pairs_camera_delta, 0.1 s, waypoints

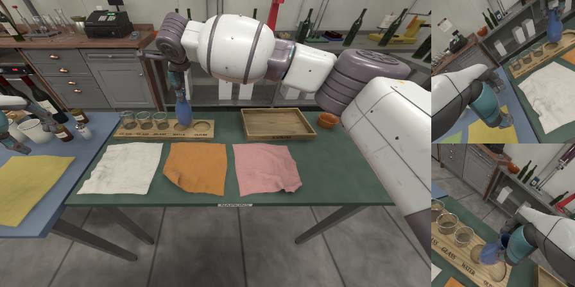R -147 -206 647, 0 70 71, -15 -70 69, 28, tips 22 31 153, 34 79 155, 9 80 154. L -530 -19 456, 0 70 72, -1 72 -70, 72, tips 22 -12 153, 34 -104 155, 9 -104 155. Base. Head 0 46. Camera 1334, 0 -70 -72

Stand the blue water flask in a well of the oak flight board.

R: position x=-22 y=+7 z=+16 rotation rx=+0.5 ry=+0.4 rz=+1.2 grip=-14 thumb thumb_x=+2 thumb_y=+21 thumb_z=-5 index index_x=-2 index_y=-10 index_z=-3 middle middle_x=+0 middle_y=-9 middle_z=-4 | L: position x=+0 y=+1 z=-1 rotation rx=+0.1 ry=+0.1 rz=+0.0 grip=+1 thumb thumb_x=+0 thumb_y=+0 thumb_z=+0 index index_x=+0 index_y=-1 index_z=+0 | base forward=-1 left=+0 turn_left=+0.0 | head pan=-0.7 tilt=-0.2
